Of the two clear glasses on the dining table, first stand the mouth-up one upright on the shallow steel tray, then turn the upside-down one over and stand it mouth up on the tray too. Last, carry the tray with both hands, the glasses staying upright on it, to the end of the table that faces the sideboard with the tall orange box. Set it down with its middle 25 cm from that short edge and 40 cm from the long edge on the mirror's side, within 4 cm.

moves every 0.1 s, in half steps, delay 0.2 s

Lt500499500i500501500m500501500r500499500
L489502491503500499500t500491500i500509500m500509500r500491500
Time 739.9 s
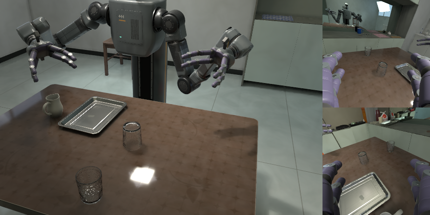C529 R386609530563538433425511435151t522413676i522587676m478587676r478413676e335627673 L539601512423519439437485576151t522588676i522412676m478412676r478588676e542663615

L474508474508498495500t500488500i500512500m500512500r500488500
L463512462510496495500t500489500i500511500m500511500r500489500
L457512456510496495500t500492500i500511500m500511500r500489500
L450514448513496492500t500495500i500511500m500511500r500489500
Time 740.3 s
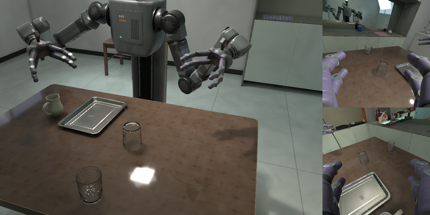C529 R386609530563538433425511435151t522413676i522587676m478587676r478413676e335627673 L535602508424523439436483575136t522578676i522422676m478422676r478578676e543662615

L439518439515494491500t500495500i500511500m500511500r500489500
L434522433515492491500t500494500i500504500m500504500r500496500
L430524431514492490500t500493500i500504500m500504500r500496500
L429524430514492490500t500501500i500505500m500505500r500495500
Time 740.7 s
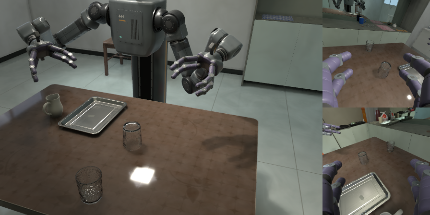C529 R386609530563538433425511435151t522413676i522587676m478587676r478413676e335627673 L522607493428535440432479570114t522569676i522435676m478435676r478565676e549659609

L429526430512494489500t500490501i500523500m500523500r500477500
L430528431509494489500t500497500i500501500m500501500r500499500
L430528431509492489500t500489500i500510500m500510500r500490500
L429528433508492491500t500502499i500489499m500489499r500511499
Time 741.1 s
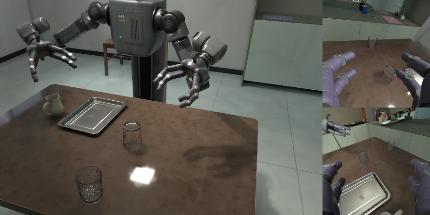C529 R386609530563538433425511435151t522413676i522587676m478587676r478413676e335627673 L508613480433546441428478565096t522563677i522447676m478447676r478553676e552655601

L429530433507492490500
L429532433505494489500
L429532433502494489500i500496500m500496500r500504500
L428534434502494489500
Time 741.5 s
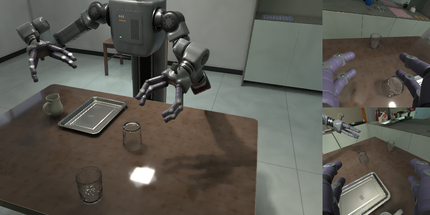C529 R386609530563538433425511435151t522413676i522587676m478587676r478413676e335627673 L492620464440555442423480560102t522562676i522440676m478440676r478560676e552650589

L428534434500494488500
L428534434498494489500
L427536436498494489500
L431538438498494489500
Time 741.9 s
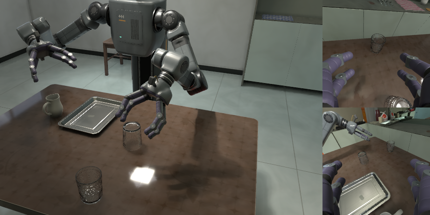C529 R386609530563539433425511435151t522413676i522587676m478587676r478413676e335627673 L477628449448561441419486557106t522563676i522437676m478437676r478562676e546645576

L432538439495496490500
L438532448494496491500
L451526461495496492500
L461520468494498494500
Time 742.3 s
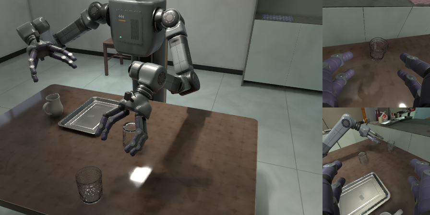C529 R386609530563539433425511435151t522413676i522587676m478587676r478413676e335627673 L461638434456565438416495554106t522563676i522438676m478438676r478562676e531640565

L465520470494498494500
L475514479
L488506492
hold
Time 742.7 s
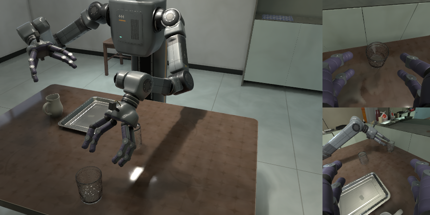C529 R386610530563538433425511435151t522413676i522587676m478587676r478413676e335627673 L453642428460565435415500553106t522563676i522438676m478438676r478562676e524638561

L502498501
hold
hold
L494514491t500492500i500505500m500505500r500495500
L487530480
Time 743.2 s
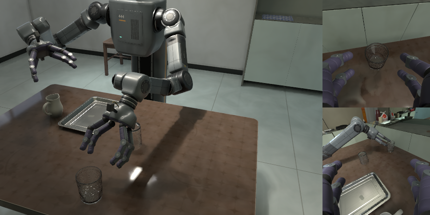C529 R386609530563538433425511435151t522413676i522587676m478587676r478413676e335627673 L453642428460565435415500553106t522563676i522438676m478438676r478562676e524638561

L481542471t500494500i500505500m500505500r500495500
L477546466t500499500i500505500m500505500r500496500
L479546467r500497500
L479538470
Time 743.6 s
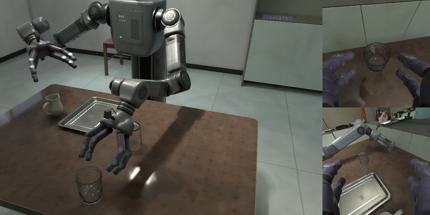C529 R386609530563538433425511435151t522413676i522587676m478587676r478413676e335627673 L451648423460565435415500553094t522555676i522442676m478442676r478558676e520637560

L485528476i500504500m500504500r500496500
L488518482t500494500i500512500m500512500r500487500
L494508491t500499500i500503500m500503500r500497500
L499500497i500497500m500497500r500503500
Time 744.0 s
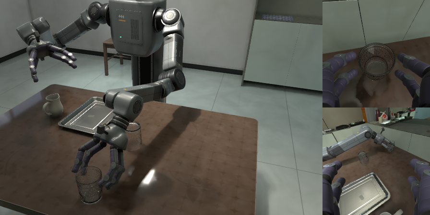C529 R386609530563538433425511435151t522413676i522587676m478587676r478413676e335627673 L446657416460565435415500553090t522556676i522447676m478447676r478554676e513633557

Li500493500m500493500
hold
Lt500496500i500505500m500505500r500495500
L500500500t500495500i500505500m500505500r500495500
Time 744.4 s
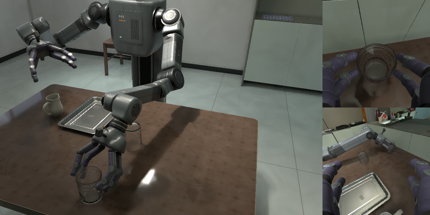C529 R386609530563538433425511435151t522413676i522587676m478587676r478413676e335627673 L445658415460564435415500553089t522555676i522447676m478447676r478554676e512633557

L499502497t500495500i500505500m500505500r500495500
Lt500495500i500505500m500505500r500495500
Lt500495500i500505500m500505500r500495500
Lt500495500i500505500m500505500r500495500
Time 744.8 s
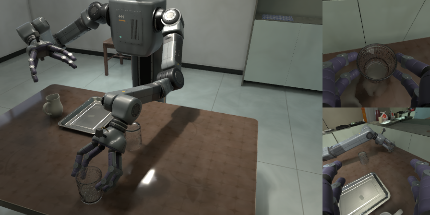C529 R386609530563538433425511435151t522413676i522587676m478587676r478413676e335627673 L445658415460565435415500552079t522550676i522451676m478451676r478549676e512633557

Lt500495500i500505500m500505500r500495500
Lt500501500i500501500m500505500r500495500
Lt500501500m500505500r500495500
Lt500495499i500506499m500506499r500494499
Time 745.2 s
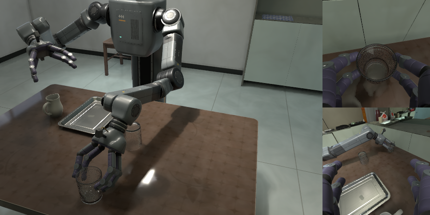C529 R386609530563538433425511435151t522413676i522587676m478587676r478413676e335627673 L445658415460565435415500553072t522546676i522454676m478456676r478544676e512633557

Lt500486498i500519497m500518497r500482497
Lt500478496i500530493m500529493r500470493
L499496502t500477495i500533492m500532491r500467491
L501482503m500532491
L501466503
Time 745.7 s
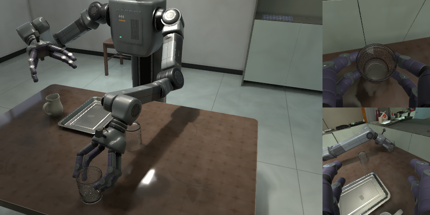C529 R386609530563538433425511435151t522413676i522587676m478587676r478413676e335627673 L445658415460565435415500553068t522544676i522456676m478459676r478542676e512633557

L501446510498502499500i500533492r500469492
L497438527498504499500e522502500
L495454556497506498500e536524518
L490480584496508495500e543544537
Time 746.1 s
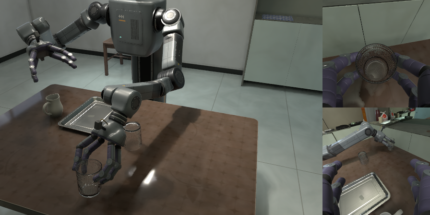C529 R386610530563538433425511435151t522413676i522587676m478587676r478413676e335627673 L445648418459564435416501554066t522543675i522457676m478459676r478541676e515633556

L488494599496510495500e546550547
L487500604496512495500e544546550
L485504604496510495500e541542551
L483504603498508496500
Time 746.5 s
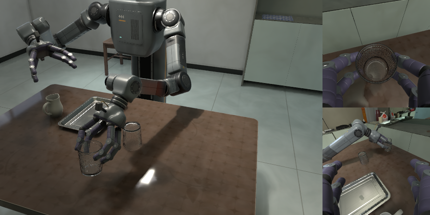C529 R386609530563538433425511435151t522413676i522587676m478587676r478413676e335627673 L443645436457564436419505559066t522543675i522457676m478459676r478541676e522640563

L482506605498508496500
L480504604499508497500
L478502603499506497500
L477500602e520524546
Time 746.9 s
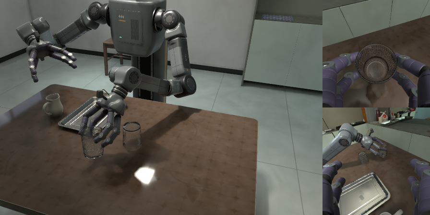C529 R386609530563538433425511435151t522413676i522587676m478587676r478413676e335627673 L439646459456563437423509563066t522543675i522457676m478459676r478541676e530649575

L476502603e515522546
L473500604e507522545
L470498602502498501500e498522544
L466498600503494502500e490522541
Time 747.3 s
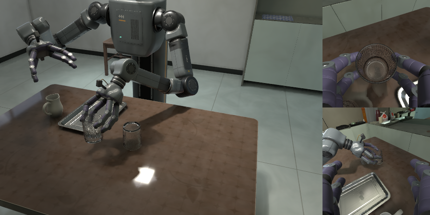C529 R386609530563538433425511435151t522413676i522587676m478587676r478413676e335627673 L433646485455563437424510565066t522543675i522457676m478459676r478541676e535656588

L463498600502492504500e481522540
L461496601504490505500e474522540
L457494599506486506500e463520538
L456496593506484506500e457518537
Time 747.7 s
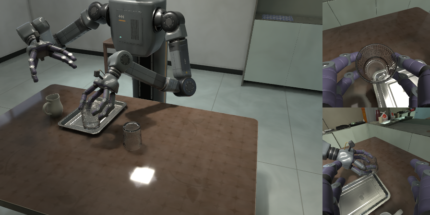C529 R386610530563538433425511435151t522413676i522587676m478587676r478413676e335627673 L426646507457563435420507560066t522543675i522457676m478459676r478541676e531661598

L459506581506486506500e462516537
L466518564506488506500e473512535
L479528539
L491528518502498501500
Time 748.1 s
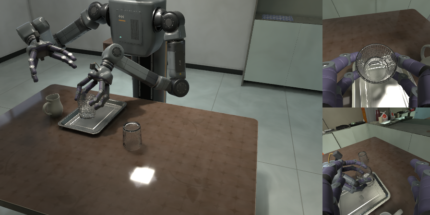C529 R386609530563538433425511435151t522413676i522587676m478587676r478413676e335627673 L418646524461564434414502552066t522543675i522457676m478459676r478541676e525664604

L498518506
hold
hold
hold
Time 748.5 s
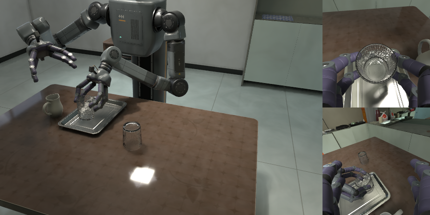C529 R386609530563538433425511435151t522413676i522587676m478587676r478413676e335627673 L416651528462564433413500550066t522543675i522457676m478459676r478541676e524665608

L500504500506500499500
L498510499509500497500
L498518499510500495500
L498522499513500494500
L500522500
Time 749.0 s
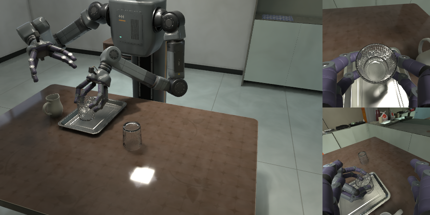C529 R386609530563538433425511435151t522413676i522587676m478587676r478413676e335627673 L416653528463567436413500550066t522543675i522457676m478459676r478541676e523665608

L500518500
L502512501
hold
hold
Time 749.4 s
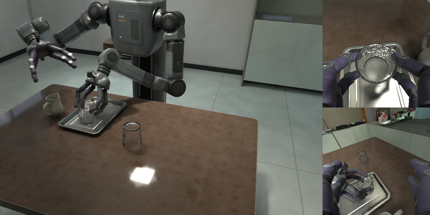C529 R386609530563538433425511435151t522413676i522587676m478587676r478413676e335627673 L416658527465572440413499550066t522543675i522457676m478459676r478541676e521665609

hold
Lt500489498i500516497m500516497r500484497
L500498500t500499500i500501500m500501500r500499500
Lt500502500i500499500m500499500r500501500
Lt500503500i500498500m500498500r500503500
Lt500503500i500497500m500497500r500503500
L502496501t500507500i500493500m500491500r500509500
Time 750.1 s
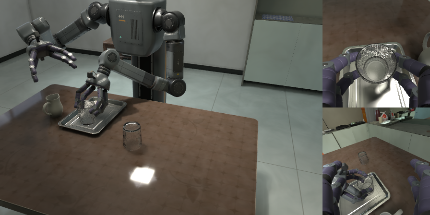C529 R386609530563538433425511435151t522413676i522587676m478587676r478413676e335627673 L416658528465572440413499550071t523545676i522455676m478457676r478543676e521665609

L506486509t500516500i500484500m500483500r500517500e502498494
L510474518i500485500m500483500r500517500e501498496
L517460525e496500499
L522448529500498500500r500505500e488500500
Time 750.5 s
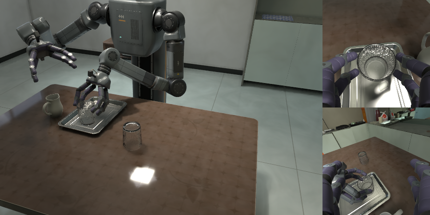C529 R386609530563538433425511435151t522413676i522587676m478587676r478413676e335627673 L417655529465572440413499550098t523559676i522442676m478443676r478558676e522665608

L530438512502490501500e478498493
L541436488503480502500e469496485
L551448459502472504500e468496479
L558462437501468503500
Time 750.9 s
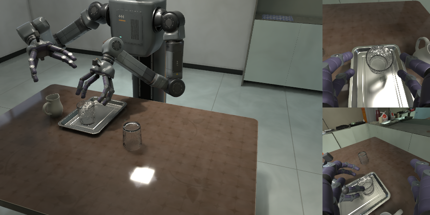C529 R386609530563538433425511435151t522413676i522587676m478587676r478413676e335627673 L423643532467572438411498545105t523562676i522438676m478438676r478562676e520665608

L568478432499468502500
L576488435496470502500e512496489
L581500441494472498500e530498494
L585508446492476497500e537500502
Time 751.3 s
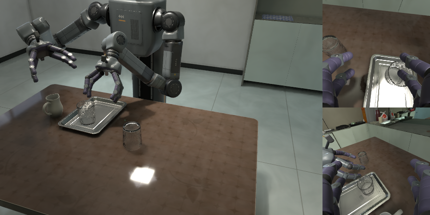C529 R386610530563538433425511435151t522413676i522587676m478587676r478413676e335627673 L437636519480571433403495523105t523562676i522438676m478438676r478563676e514664604

L587516451492478497500e546502511
L582518458492482497500e550500516
L572520466493486496500e546498518
L562520474493488496500e538498518
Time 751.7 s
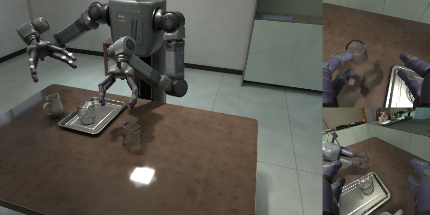C529 R386609530563538433425511435151t522413676i522587676m478587676r478413676e335627673 L459639506495567426400497504105t523562676i522438676m478438676r478563676e525664605

L548516481495490497500e532498516
L535512487495494497500
L519506493
hold
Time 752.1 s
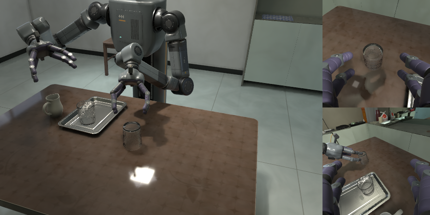C529 R386609530563538433425511435151t522413676i522587676m478587676r478413676e335627673 L470642501501565424400499498105t523562676i522438676m478438676r478563676e531664608

L500500500
hold
L499502497t499493500i500505500m500504500r500496500
L500514488t499492500i500511500m500510500r500489500
L501528477i500505500m500510500
L501540465t500499500i500505500m500505500r500495500
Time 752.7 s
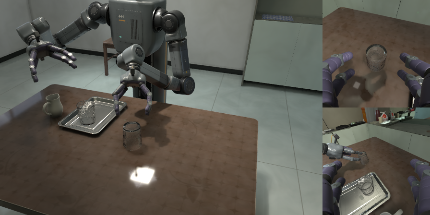C529 R386609530563538433425511435151t522413676i522587676m478587676r478413676e335627673 L471643501502564423400500497103t522561676i522438676m478438676r478562676e533664609

L503544459i500503500m500503500r500497500e506498494
L503542459t501500500e505498492
L501536462500500500500t500498500e503498492
L501528469i500504500m500504500r500497500e502496494
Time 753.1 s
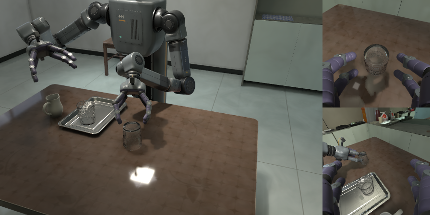C529 R386609530563538433425511435151t522413676i522587676m478587676r478413676e335627673 L471651493502564424400500497090t522555676i522446676m478447676r478553676e534664609

L501518479t500492500i500512499m500512499r500488499e501498496
L501508491t500497500i500504500m500504500r500496500e501500498
L499502497t500499500i500497500m500497500r500503500
hold
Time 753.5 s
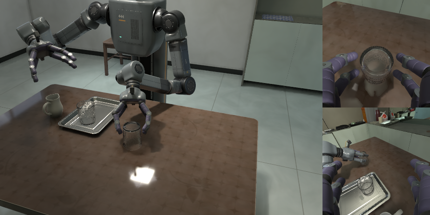C529 R386610530563538433425511435151t522413676i522587676m478587676r478413676e335627673 L472658486503565424400500497077t522551676i522454675m478454675r478546676e534663607

hold
R500498500t500504500i500496500m500496500r500504500 L500500500t500496500i500505500m500505500r500495500
R500496500t500512500i500488500m500488500r500512500 L501502498t500495500i500505500m500505500r500495500
Lt500495500i500505500m500505500r500495500
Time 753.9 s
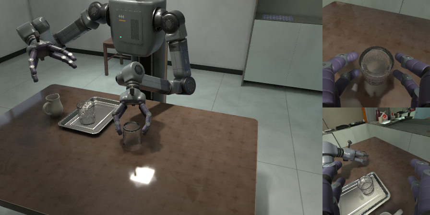C529 R386609530563538433425511435151t522413676i522587676m478587676r478413676e335627673 L472658486502564424400500497083t522551676i522449676m478449676r478551676e534663607

Rt500509500i500489500m500489500r500511500 L500500500t500495500i500505500m500505500r500495500
Rt500506500i500489500m500489500r500511500 Lt500495500i500505500m500505500r500495500
Rt500505500i500489500m500489500r500511500 Lt500495500i500505500m500505500r500495500
Rt500506500i500491500m500491500r500509500 Lt500495500i500505500m500501500r500500499
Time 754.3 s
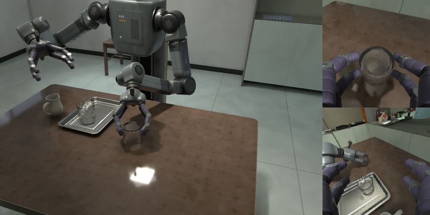C529 R386609530563538433425511435128t522426676i522573676m478573676r478427676e335627673 L472658486502564424400500497070t522545676i522455676m478456676r478545676e534663607

Rt500507500i500496500m500496500r500504500 Lt500495500i500505500m500499500r500501500
Ri500501500m500501500r500499500 Lt500499500i500501500m500502500r500498500
Rt500502500i500491500m500491500r500509500 Lt500492499i500512498m500514498r500485498
R500502500i500499500m500499500r500501500 Lt500484496i500524494m500526494r500474494
